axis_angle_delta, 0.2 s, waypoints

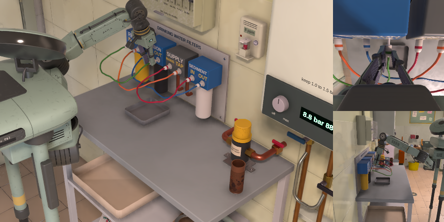R 765 220 213, 29 5 -96, 6 -100 -4, 14. Base. Camera -373 -1306 1190, 53 66 -54, 78 -62 0

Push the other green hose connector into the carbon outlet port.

position: 1.4 0.1 0.0; rotation: 0.20 -0.98 0.00 1.5; gripper: 0.0
base: 0.0 0.0 0.0
